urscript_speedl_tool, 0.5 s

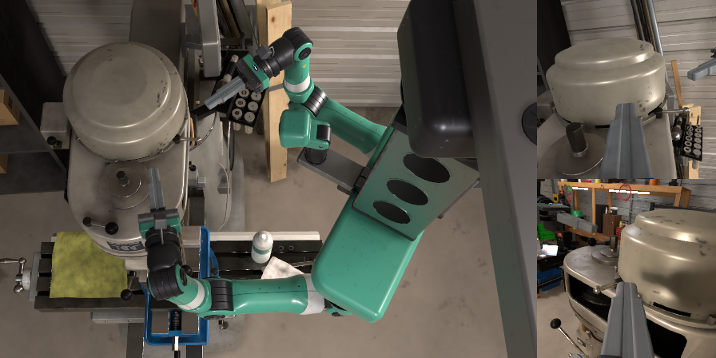R -66 1248 663, -80 14 -58, -58 0 81, 0. L -180 1222 474, -19 14 97, 98 0 19, 0. Base. Camera 3078, 5 93 36, 100 -5 0

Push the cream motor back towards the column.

speedl(in_tool([0.004, -0.046, 0.140, 0.02, 0.00, 0.00]), a=5) # right
rq_move(255) # right
speedl(in_tool([-0.018, 0.014, 0.090, -0.22, 0.00, 0.03]), a=5) # left
rq_move(255) # left
set_base([0.000, 0.002, 0.000])
